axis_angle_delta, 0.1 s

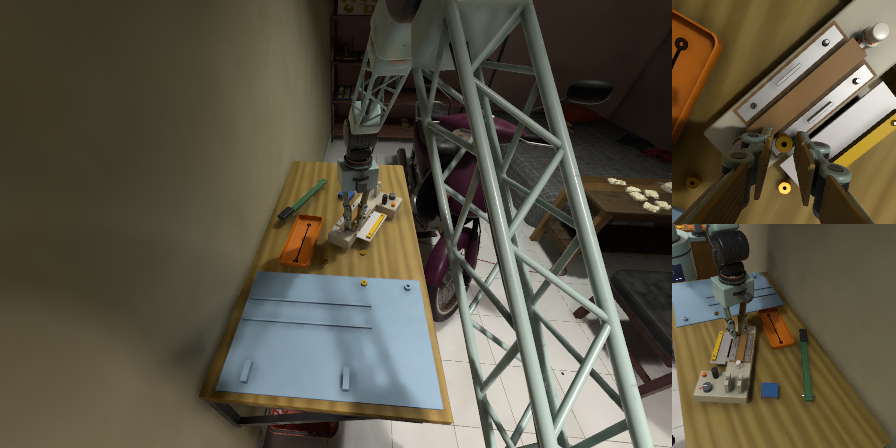R 813 213 93, 0 0 -100, 28 -96 0, 26. Camera 63 217 760, 73 6 -68, 9 -100 0

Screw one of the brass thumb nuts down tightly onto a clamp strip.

position: 0.0 0.0 0.0; rotation: 0.00 0.00 1.00 20.5
